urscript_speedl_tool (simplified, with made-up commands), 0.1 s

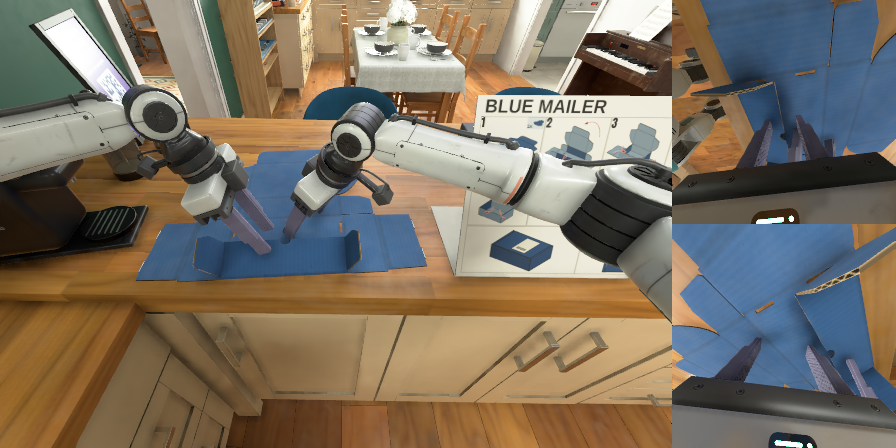R -66 406 425, -38 88 27, -59 0 -81, 84. L -137 388 358, 34 94 6, -5 -5 100, 45. Base. Head 0 45. Camera 425, 0 70 71, 100 0 0

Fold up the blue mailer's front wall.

right: speedl(in_tool([0.000, 0.000, 0.000, 0.00, 0.00, 0.00]), a=5)
right: rq_move(87)
left: speedl(in_tool([0.022, -0.143, -0.065, 0.08, 0.08, -0.01]), a=5)
left: rq_move(167)
set_base([0.000, 0.000, 0.00])
set_head([0.00, 0.00])
